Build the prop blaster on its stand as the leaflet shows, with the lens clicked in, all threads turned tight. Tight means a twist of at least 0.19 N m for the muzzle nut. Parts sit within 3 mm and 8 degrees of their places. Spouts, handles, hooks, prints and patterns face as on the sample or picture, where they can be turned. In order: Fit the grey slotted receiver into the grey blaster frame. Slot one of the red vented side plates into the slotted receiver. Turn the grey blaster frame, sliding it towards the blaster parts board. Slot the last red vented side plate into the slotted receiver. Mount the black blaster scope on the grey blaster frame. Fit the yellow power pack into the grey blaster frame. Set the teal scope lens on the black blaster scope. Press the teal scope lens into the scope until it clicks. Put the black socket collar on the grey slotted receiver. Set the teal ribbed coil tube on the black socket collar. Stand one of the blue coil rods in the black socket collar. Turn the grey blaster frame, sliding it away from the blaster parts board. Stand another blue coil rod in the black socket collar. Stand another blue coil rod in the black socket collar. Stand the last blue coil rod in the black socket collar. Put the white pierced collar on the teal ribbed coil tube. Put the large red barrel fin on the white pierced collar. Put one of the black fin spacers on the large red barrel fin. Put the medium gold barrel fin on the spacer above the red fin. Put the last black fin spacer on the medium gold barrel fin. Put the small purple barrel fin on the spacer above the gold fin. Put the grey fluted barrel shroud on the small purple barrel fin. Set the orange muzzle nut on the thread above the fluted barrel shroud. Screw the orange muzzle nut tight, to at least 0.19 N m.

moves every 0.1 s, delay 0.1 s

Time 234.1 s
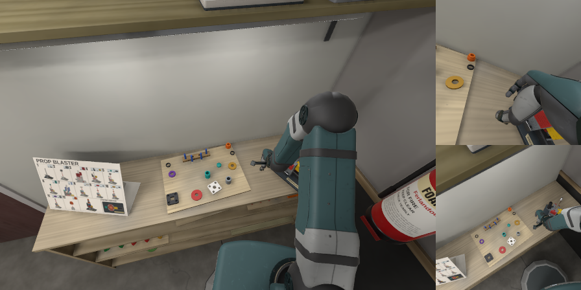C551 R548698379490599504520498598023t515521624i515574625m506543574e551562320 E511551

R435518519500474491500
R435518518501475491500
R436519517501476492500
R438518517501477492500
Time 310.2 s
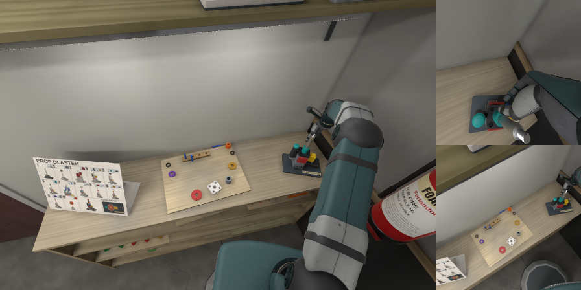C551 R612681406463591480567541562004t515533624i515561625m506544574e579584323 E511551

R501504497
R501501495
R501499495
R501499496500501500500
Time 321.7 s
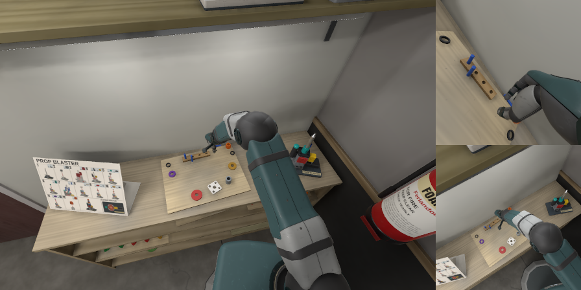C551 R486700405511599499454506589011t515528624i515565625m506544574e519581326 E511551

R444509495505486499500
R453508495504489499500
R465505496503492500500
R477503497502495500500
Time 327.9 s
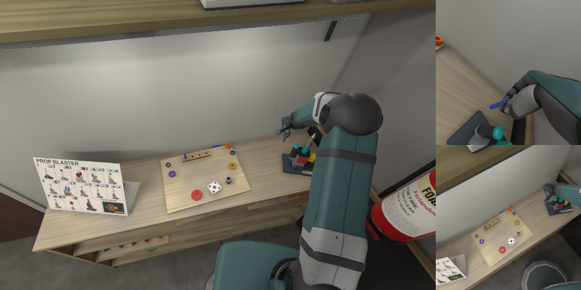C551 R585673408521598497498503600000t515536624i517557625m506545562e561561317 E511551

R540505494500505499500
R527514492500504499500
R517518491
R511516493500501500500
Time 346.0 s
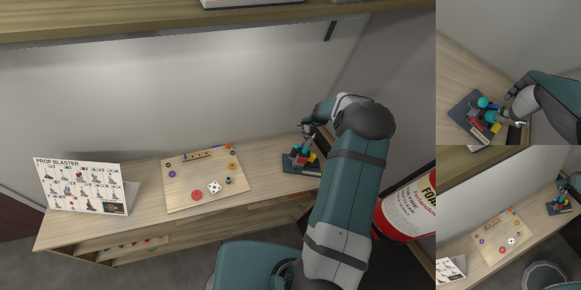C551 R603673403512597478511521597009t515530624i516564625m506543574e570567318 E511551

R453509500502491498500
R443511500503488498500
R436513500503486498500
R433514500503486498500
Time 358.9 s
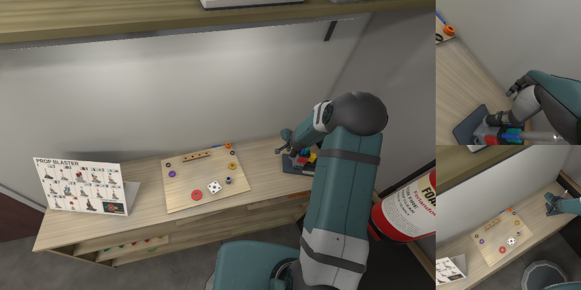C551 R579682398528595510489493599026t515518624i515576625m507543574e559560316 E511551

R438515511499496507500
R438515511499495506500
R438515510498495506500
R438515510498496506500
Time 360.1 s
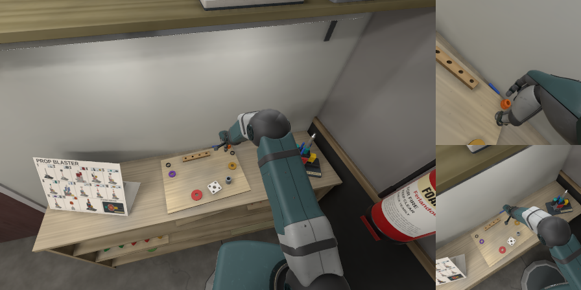C551 R502702412502600503473498596026t515518624i515576625m507543574e525582329 E511551

R456524507498499504500
R468523506499499503500
R480518504
R490513501500500501500
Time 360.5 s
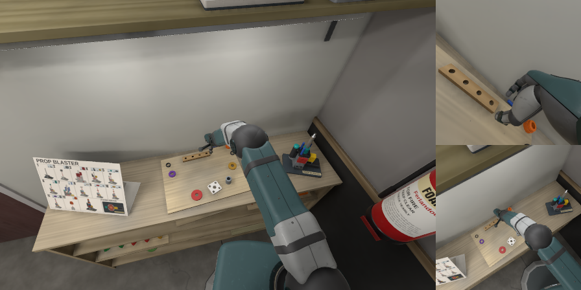C551 R483712415497600499472500596026t515518624i515576625m507543574e517597330 E511551

R496507500
hold
hold
hold
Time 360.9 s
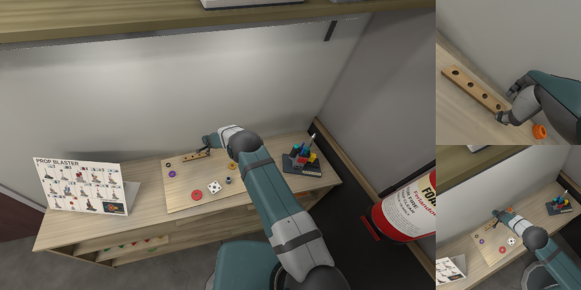C551 R480716415496600499471500596026t515518624i515576625m507543574e515602331 E511551

hold
R500507499
R500514499
R500516499
R500512500
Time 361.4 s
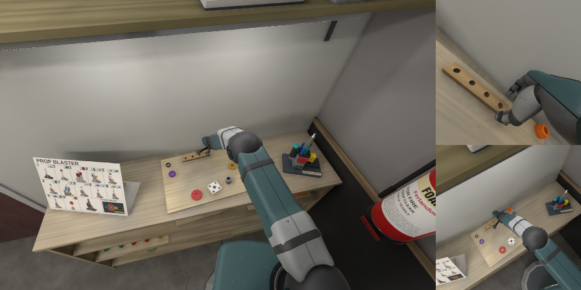C551 R480719415496600499471500596026t515518624i515576625m507543574e515604331 E511551

R500507499
R500502500
hold
hold
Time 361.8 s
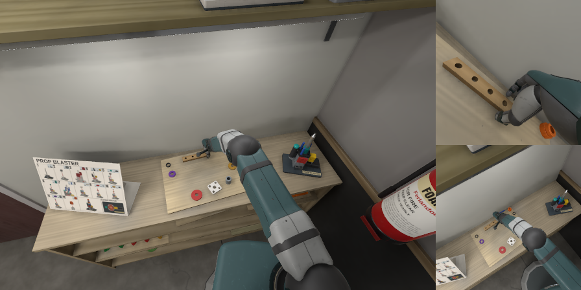C551 R480722415496600499471500596026t515518624i515576625m507543574e515607331 E511551

Rt500506500i500495500
hold
Rt500506500i500495500
Rt500501500i500495500
Rt500499500i500495500
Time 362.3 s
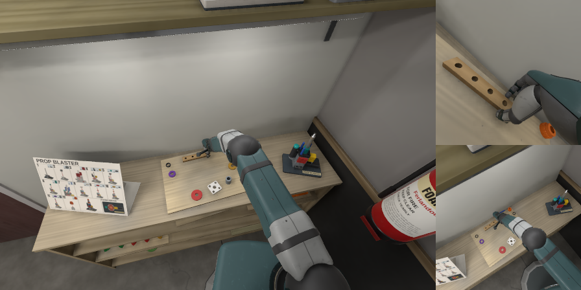C551 R480722415496600499471500596019t515523625i515571625m507543574e515607331 E511551

Ri500495500
Ri500495500
Ri500495500
Rt500502500i499499500
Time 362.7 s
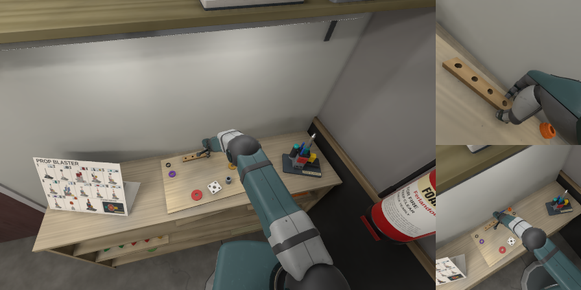C551 R480722415496600499471500596017t515522625i516565626m507543574e515607331 E511551

Rt501511498i501490497m500500498
Rt502521495i503481493m500500497
Rt503527492i505475490m500500497
Rt502526492m500500497
Rt501526491i502474489m500500497
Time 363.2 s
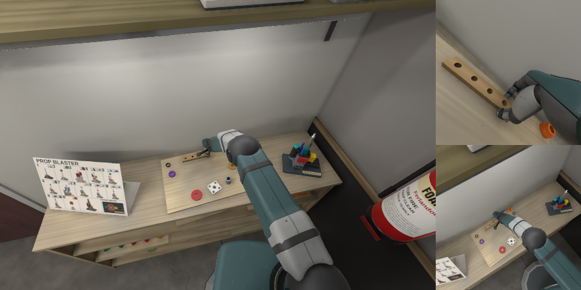C551 R480722415496600499472500596013t517525624i521563626m507543571e515607331 E511551

R498500499500500500500t498526492m500500497
Rm500500497
hold
Rt500526492m500500497
hold
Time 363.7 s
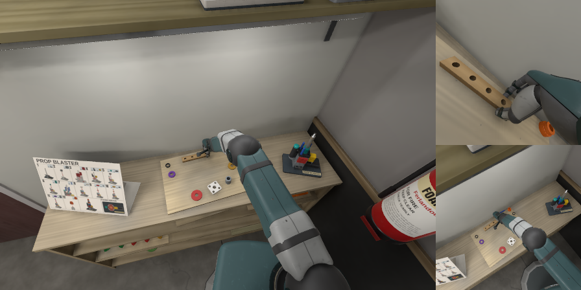C551 R480723415495600499472500596013t518525624i521563626m507543567e515607331 E511551

Rm500500497
hold
R498500499
Rm500501499
R498500499
R498500499
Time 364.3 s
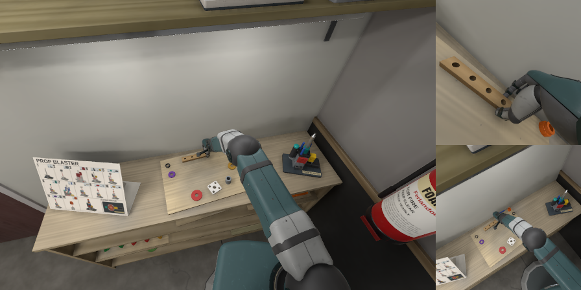C551 R480723415495600499472500596014t518525624i521563626m507544563e515607331 E511551

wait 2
R499500497t501526492m500501500
R500500495
R500500494
R500500494
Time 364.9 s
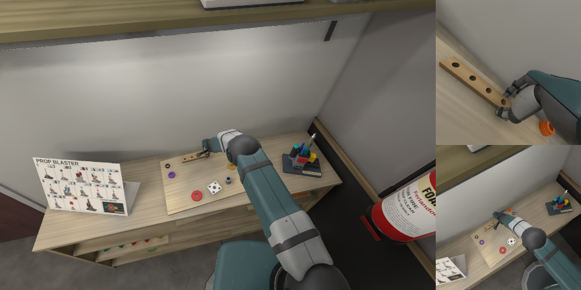C551 R480722414495600499472500596014t518525624i521563626m507545563e515606331 E511551

hold
hold
hold
Rt502526492
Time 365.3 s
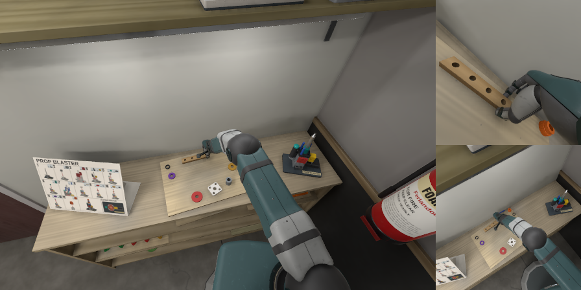C551 R480722413495600499472500596014t518525624i521563626m507545563e515605331 E511551

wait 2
R500500495500500500500
R501500490500501501500
R502500486
R503500486499501501500
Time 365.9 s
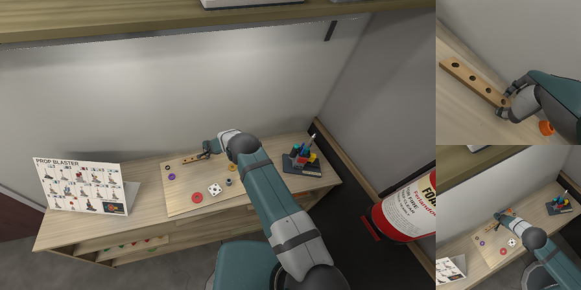C551 R480722411495600499472500596014t519525624i521563626m507545563e515604331 E511551

R503500487
R503500487499501501500t503526492
R503500486500501501500
R503500486500501501500
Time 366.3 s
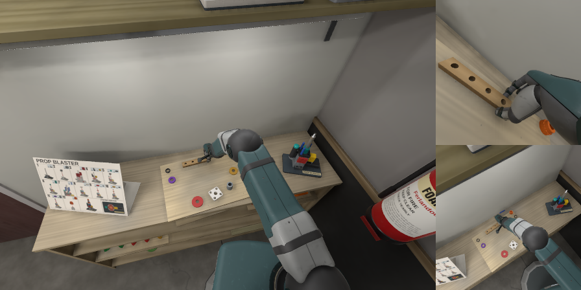C551 R482722406494600498474500597014t519525624i521563626m507545563e515600330 E511551

R502500487499501501500
R502500489499501501500
R501500493
hold
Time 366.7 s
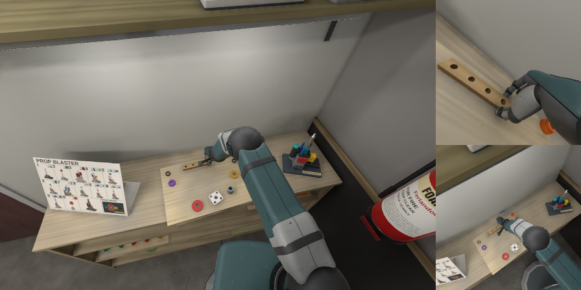C551 R483723401492600498475500597014t519525624i521563626m507545563e515597329 E511551

hold
Rt504526491
Rt503520494i498478491
Rt501507499i499493498
Rt500499500i501501500
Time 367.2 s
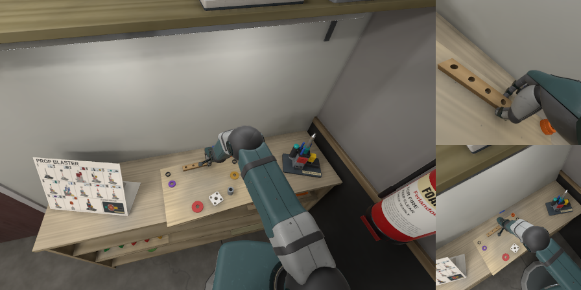C551 R483723400492600498475500597015t518525625i520563626m507545563e515596329 E511551

Rt501497500i502503500
Rt501496500i502505500
Rt499492500i499511500m500499505
Rt497494500i496510500m500500506
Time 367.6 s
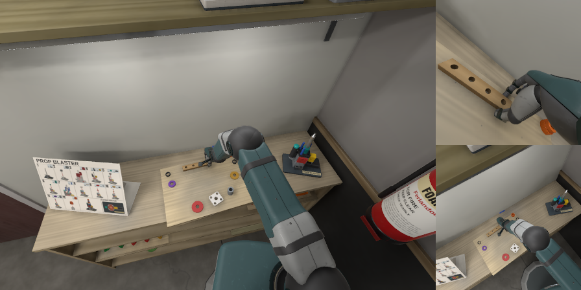C551 R483723400492600498475500597021t519521625i522568626m507545563e515596329 E511551

Rt497497500i496506500m500500506
Ri496502500m500500506
Rt499501500m500499505
Ri498500500
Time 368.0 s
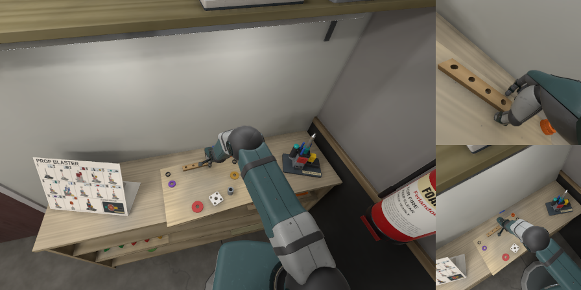C551 R483723400492600498476500597029t516516625i517577626m507544572e514596329 E511551

hold
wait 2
R500498500
R500493500
R500487500
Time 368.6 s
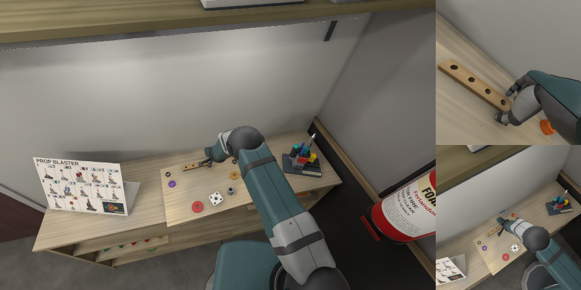C551 R483722400492600498476500597028t516517625i516576626m507544574e515596329 E511551

R500485500
R500486500
R500491500
hold
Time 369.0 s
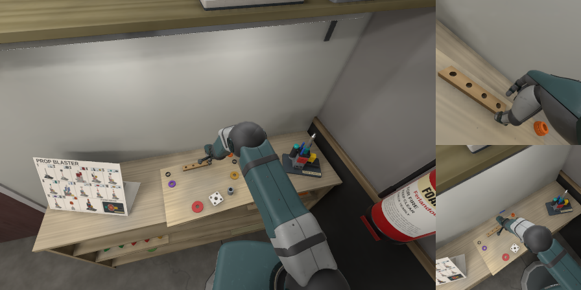C551 R483716400492600498476500597028t516517625i516576626m507544574e515591328 E511551

hold
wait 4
R501500501
hold
R501500500
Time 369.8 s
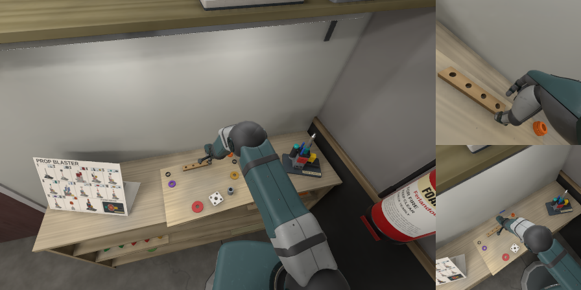C551 R483716400492600498476500597028t516517625i516576626m507544574e515591328 E511551

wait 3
Rt515507500i500509500m499500507
Rt540526493i502533495m498510532
Rt551548478i506551483m497553550
Rt535562461i508547478m498597527
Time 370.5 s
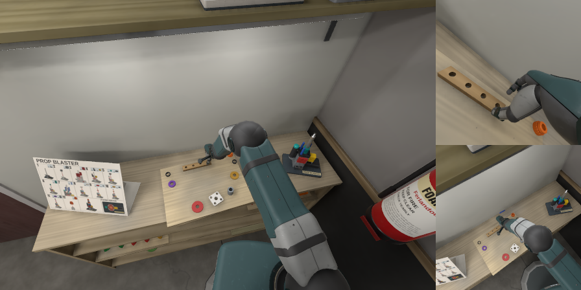C551 R483716400492600498476500597026t534525625i516590626m506544586e515591328 E511551

Rt500563455i509533478m500595493
Ri506515487m501556476
Rt491518486i503505495m501511492
Rt495503499i501497503m500492506
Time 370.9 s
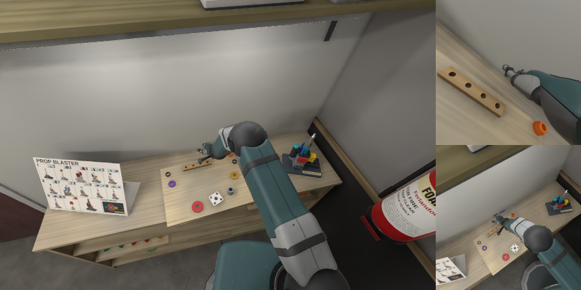C551 R483716400492600498476500597031t563598578i526640601m504648608e515591328 E511551

Rt495493510i502487512m500449521
Rt488485516i502480515m501406496
Rt478481516i502478515m501409455
Rt477487509m500448443
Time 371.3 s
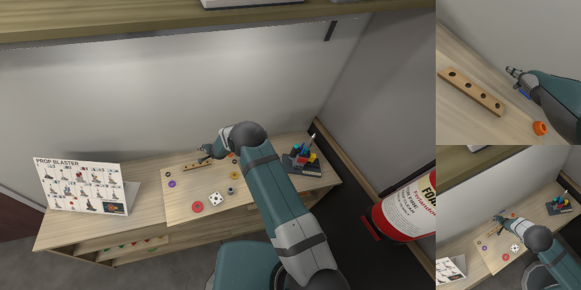C551 R483716400492600498476500597002t557593585i528628611m505591626e515591328 E511551

Rt481494502
Ri500496502
Rt496491496i500495502m500500493
R502500501t500492500
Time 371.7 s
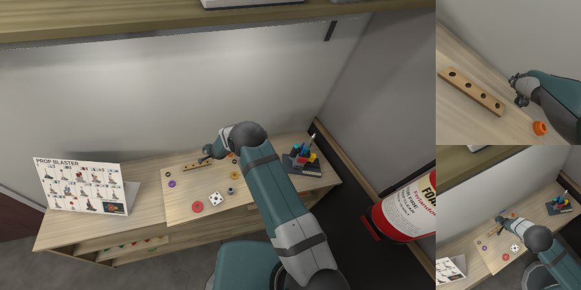C551 R483716400492600498476500597000t533589595i529614620m505539569e515591328 E511551

R507502504502500500500t500495500m500501496
R513504508504501500500
R522507513506501499500
R528509518508501499500
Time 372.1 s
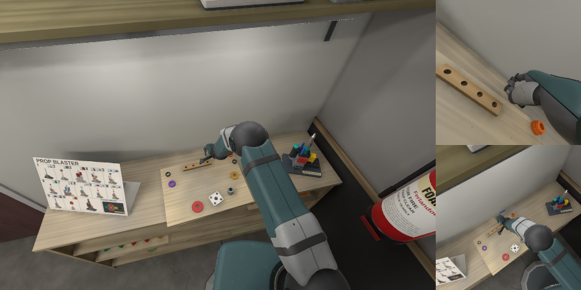C551 R486717402492600501476497597000t533579594i529610622m505540564e517592329 E511551

R531510520509501498500
R530510518508501498500
R524508515507501498500
R517506510505501499500
